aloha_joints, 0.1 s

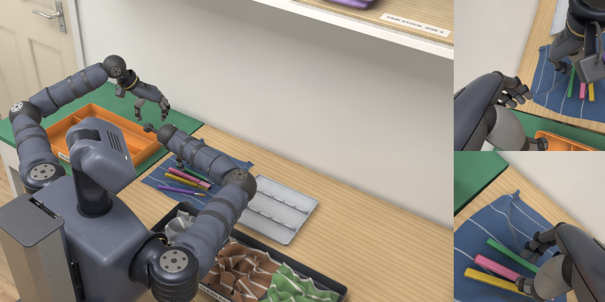R joints 91 -7 -92 77 54 -83 84, 552 163 66, 0 0 -100, 100 5 0, 27, tips 15 26 125, 24 68 126, 6 68 126, -10 40 66, -22 39 60. L joints 92 67 -69 99 98 -76 -13, 541 309 204, 6 6 -100, -71 71 0, 62, tips 15 -8 125, 21 -85 125, 4 -85 125, -13 -86 122, -28 -88 109. Torso joints 546. Camera -437 -707 1183, 64 45 -62, 61 -79 5
[1.604, 1.169, -1.197, 1.729, 1.709, -1.319, -0.228, 0.64, 0.015, -0.008, 0.125, 0.021, -0.085, 0.125, 0.004, -0.085, 0.125, -0.013, -0.086, 0.122, -0.028, -0.088, 0.109, 1.584, -0.124, -1.603, 1.343, 0.946, -1.451, 1.462, 0.28, 0.015, 0.026, 0.125, 0.024, 0.068, 0.126, 0.006, 0.068, 0.126, -0.010, 0.040, 0.066, -0.022, 0.039, 0.060, 0.546]

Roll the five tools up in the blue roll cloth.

[1.606, 1.166, -1.198, 1.730, 1.708, -1.320, -0.226, 0.65, 0.015, -0.008, 0.125, 0.021, -0.085, 0.125, 0.004, -0.086, 0.125, -0.013, -0.086, 0.122, -0.028, -0.088, 0.109, 1.591, -0.046, -1.587, 1.446, 0.958, -1.432, 1.409, 0.28, 0.015, 0.026, 0.125, 0.024, 0.068, 0.126, 0.006, 0.068, 0.126, -0.010, 0.040, 0.066, -0.021, 0.039, 0.060, 0.546]
